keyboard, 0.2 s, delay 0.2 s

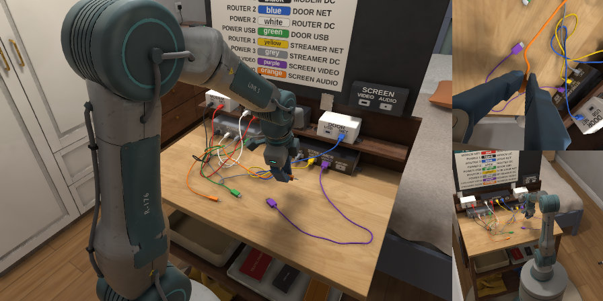R 139 523 648, 20 95 23, 39 -29 87, 10. Base. Camera 645, -3 56 83, 100 5 0

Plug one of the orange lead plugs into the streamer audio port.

> d27 r12 s10 q12 x4
